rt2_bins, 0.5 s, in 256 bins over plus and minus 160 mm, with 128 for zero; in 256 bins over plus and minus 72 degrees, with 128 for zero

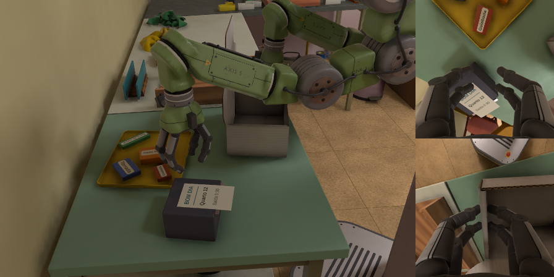R 405 33 84, 10 4 -99, -45 89 0, 7, tips 18 -12 147, 18 12 147, -18 12 147, -18 -11 147. L 365 483 114, 0 -1 -100, -27 -96 1, 42, tips 18 29 147, 18 -29 146, -18 -29 146, -18 29 146. Base. Camera -114 999 615, 52 -66 -54, -80 -60 -5

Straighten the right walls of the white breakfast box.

0 118 125 128 129 128 87 255 128 133 126 128 121 125 128 120 124 128 135 125 176 119 110 128 128 113 169 128 128 128 128 128 128 128 128 128 128 128 128 128 128 128
